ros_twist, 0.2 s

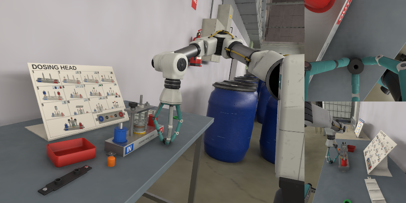R 421 -99 17, 0 0 -100, -100 -4 0, 26, tips 0 -19 199, 18 10 199, -16 9 199. Base. Camera 113 584 308, 48 -85 -19, -86 -51 9

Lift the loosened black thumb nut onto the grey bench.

twist: {linear: {x: 0.000, y: 0.000, z: 0.000}, angular: {x: 0.00, y: 0.00, z: 0.00}}
gripper: {position: 0.011}
thumb: {thumb_x: 0.000, thumb_y: -0.035, thumb_z: 0.010}
index: {index_x: 0.047, index_y: 0.032, index_z: 0.020}
middle: {middle_x: -0.042, middle_y: 0.026, middle_z: 0.018}
cmd_vel: {linear: {x: 0.000, y: 0.000}, angular: {z: 0.00}}
